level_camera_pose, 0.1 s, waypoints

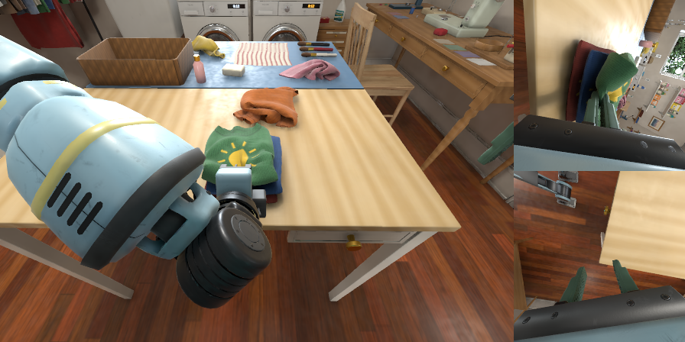R 327 193 175, 1 100 0, -41 0 91, 48. L -31 314 254, 0 51 86, 0 -86 51, 6. Base. Camera 1173, 0 75 67, 100 0 0
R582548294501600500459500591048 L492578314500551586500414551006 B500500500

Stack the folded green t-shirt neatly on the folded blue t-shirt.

L492578314500551586500414551004 B501500500
